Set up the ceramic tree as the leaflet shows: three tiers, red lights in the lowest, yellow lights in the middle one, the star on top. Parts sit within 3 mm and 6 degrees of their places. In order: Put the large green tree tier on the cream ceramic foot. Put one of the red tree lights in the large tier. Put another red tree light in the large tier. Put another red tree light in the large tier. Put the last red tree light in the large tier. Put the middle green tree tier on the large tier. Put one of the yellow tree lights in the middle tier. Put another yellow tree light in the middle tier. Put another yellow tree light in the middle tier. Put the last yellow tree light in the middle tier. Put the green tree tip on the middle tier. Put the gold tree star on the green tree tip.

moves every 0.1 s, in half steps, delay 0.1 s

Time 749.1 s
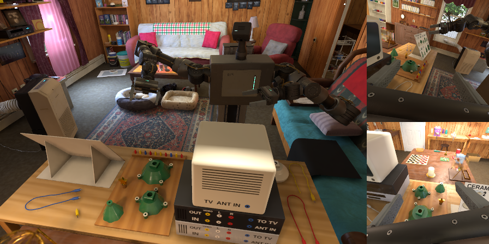C533 R448619476497536407403475494110e432590601 L571624485401514495495500600110e693645480

hold
L500498500
L500496500
Re498496499 L500490500e500490500
R500502500e496492499 L500484500e500484500
Re495488497 L500478500e501478502
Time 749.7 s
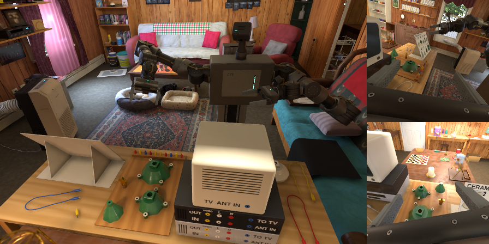C533 R448619476497536407403475494110e431589601 L571623485401514495495500600110e693643480

Re493488498 L500476500e501476502
Re493486498 L500470500e500470500
Re493484498 L500466500e500466500
Re493480496 L501460502e500460500
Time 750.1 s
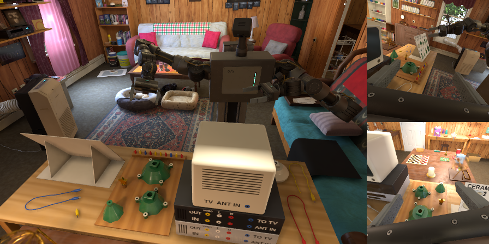C533 R448620476497536407403475494110e430587600 L571618485401514495495500600110e693638480

Re493478496 L501456502e500456500
Re493476496 L500454500e500454500
Re492476494 L500454500e499454498
Re492476494 L500450500e499452498
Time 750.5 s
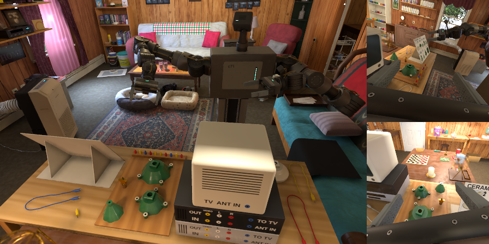C533 R448620476497536407403475494110e429582599 L571609485401514495495500600110e693629480

Re492476494 L500450500e499450498
Re492476494 L500448500e499448498
Re493474492 L500450500e499450498
Re493474492 L500454500e499454498
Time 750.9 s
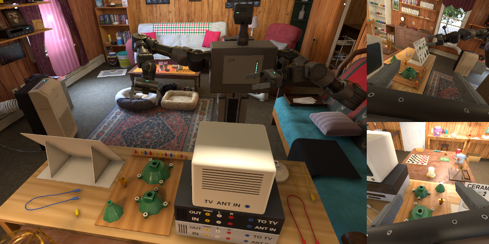C533 R448620476497536407403475494110e427578598 L571600485401514495495500600110e693619480

Re493476492 L500458500e500458500
Re493476490 L500458500e500458500
Re493476490 L500456500e500458500
Re492476488 L500458500e500460500
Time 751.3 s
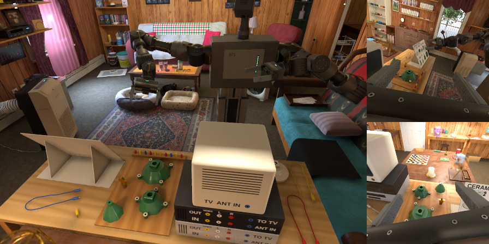C533 R448620476497536407403475494110e426573596 L571591485401514495495500600110e693611480

Re492474488 L500460500e501462502
R502498499e493472483 L500466500e501464504
Re493476485 L500470500e501470504
Re495482489 L501476502e501476502
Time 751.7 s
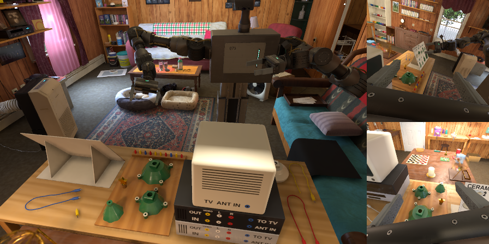C533 R448619476497536407403475494110e425568594 L571584485401514495495500600110e693604480

Re496488493 L501480502e500480500
Re499490496 L500486500e500486500
L500490500e500490500
hold
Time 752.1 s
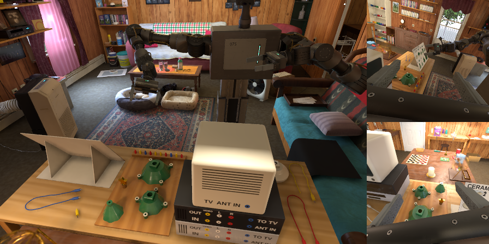C533 R448620476497536407403475494110e424566592 L571581485401514495495500600110e693601480

hold
hold
hold
B501500503
B503500515
